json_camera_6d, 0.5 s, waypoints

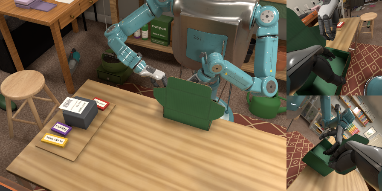R 85 -25 1326, 31 78 55, 85 4 -53, 3, tips 15 37 124, 21 55 125, 4 56 125. L 205 -11 1354, 4 44 90, 87 -45 18, 75, tips 15 -2 124, 21 -92 126, 4 -92 125. Base. Camera 1728, -2 -73 -68
{"right": {"position": [0.085, -0.025, 1.326], "rotation": [0.431, -0.625, 0.651, 0.849, 0.036, -0.528], "gripper": 0.003, "thumb": [0.015, 0.037, 0.124], "index": [0.021, 0.055, 0.125], "middle": [0.004, 0.056, 0.125]}, "left": {"position": [0.205, -0.011, 1.354], "rotation": [-0.487, -0.778, 0.398, 0.873, -0.453, 0.182], "gripper": 0.075, "thumb": [0.015, -0.002, 0.124], "index": [0.021, -0.092, 0.126], "middle": [0.004, -0.092, 0.125]}, "base": [0.000, 0.000, 0.000]}

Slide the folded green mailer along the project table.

{"right": {"position": [0.035, -0.070, 1.331], "rotation": [0.612, -0.565, 0.554, 0.750, 0.192, -0.633], "gripper": 0.060, "thumb": [0.015, 0.007, 0.124], "index": [0.021, 0.087, 0.126], "middle": [0.004, 0.084, 0.126]}, "left": {"position": [0.205, -0.001, 1.342], "rotation": [-0.205, -0.741, 0.639, 0.978, -0.186, 0.098], "gripper": 0.075, "thumb": [0.015, -0.002, 0.125], "index": [0.021, -0.092, 0.126], "middle": [0.004, -0.093, 0.125]}, "base": [0.000, 0.000, 0.000]}
